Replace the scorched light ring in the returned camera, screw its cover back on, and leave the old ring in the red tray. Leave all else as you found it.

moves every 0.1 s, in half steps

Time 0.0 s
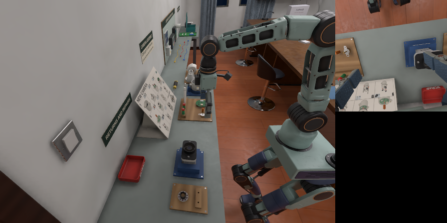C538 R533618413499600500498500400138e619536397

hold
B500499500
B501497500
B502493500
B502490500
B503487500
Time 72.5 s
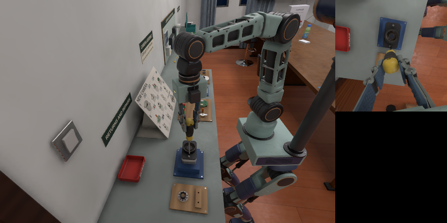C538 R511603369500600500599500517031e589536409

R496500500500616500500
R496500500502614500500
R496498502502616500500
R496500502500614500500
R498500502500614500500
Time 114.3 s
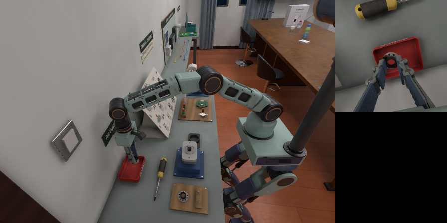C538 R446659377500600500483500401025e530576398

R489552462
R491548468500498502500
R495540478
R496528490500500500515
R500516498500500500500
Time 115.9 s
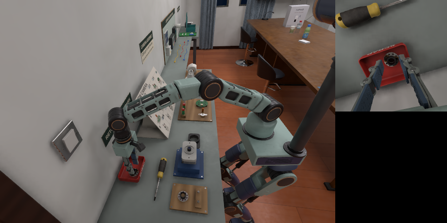C538 R448662367499600500473500404040e530578394

R577494457500560500500
R586494455500566500500
R586496455500566498500
R586496453500568498500
R584496455502568498500
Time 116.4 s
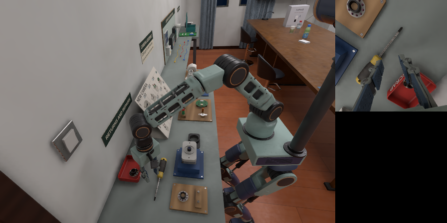C538 R471661355499600500423499437040e546561387

R588494453502570498500
R588494453500570500500
R586496453500568500500
R584496453500568498500
R580498455500566498500
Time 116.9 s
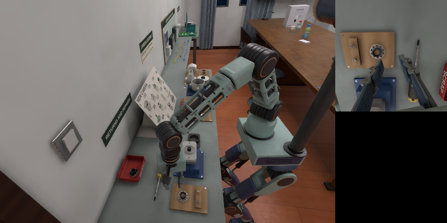C538 R494660342499600500400499496040e563552380

R559510468502548498500
R539522479502530498500
R516518491500514498500
hold
hold
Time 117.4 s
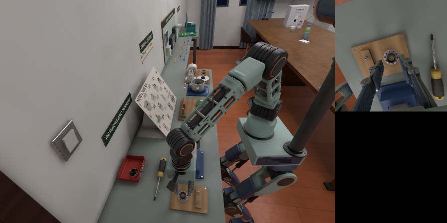C538 R502663338500600500401500516040e568551377

R500500500
R500504500
R500516502
R500532502
R500534500
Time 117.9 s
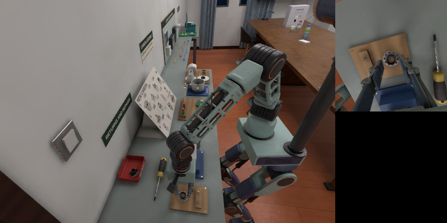C538 R502667338500600500401500516040e567552376

R500528500500500502500
R500514500
hold
R500500500
R500500500500500500482
hold
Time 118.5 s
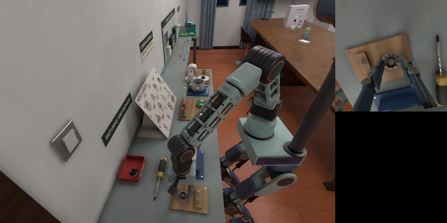C538 R502670338500600500401499516039e566553375

hold
hold
hold
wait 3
R500482500
R500462502
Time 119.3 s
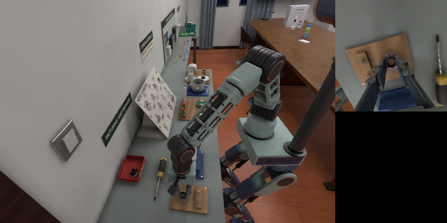C538 R502669338500600500401500516025e566552376

R504442514
R507428526
R509414534
R509412538
R512418550
